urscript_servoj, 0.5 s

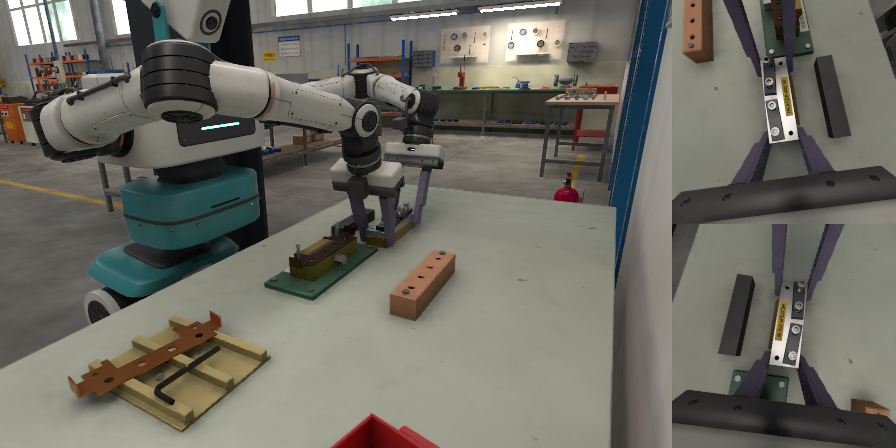R joints 104 5 -107 86 -69 57 -17, 436 121 821, -1 34 -94, 100 2 0, 48. L joints 113 66 -118 107 -66 69 -55, 433 259 822, 1 -35 -94, -100 -2 0, 48. Torso joints 237. Base. Camera 819 -623 1137, -52 79 -33, 84 54 -3
servoj([1.8167, 0.0822, -1.8614, 1.4932, -1.1962, 0.9936, -0.2912]) # right
rq_move(159) # right
servoj([1.9779, 1.1468, -2.0617, 1.8658, -1.1569, 1.1967, -0.9598]) # left
rq_move(159) # left
set_torso([0.237])
set_base([0.000, 0.000, 0.0000])

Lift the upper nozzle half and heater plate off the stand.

servoj([1.8156, 0.0831, -1.8613, 1.4955, -1.1973, 0.9930, -0.2910]) # right
rq_move(136) # right
servoj([1.9799, 1.1448, -2.0611, 1.8659, -1.1568, 1.2021, -0.9560]) # left
rq_move(180) # left
set_base([0.000, 0.000, 0.0003])
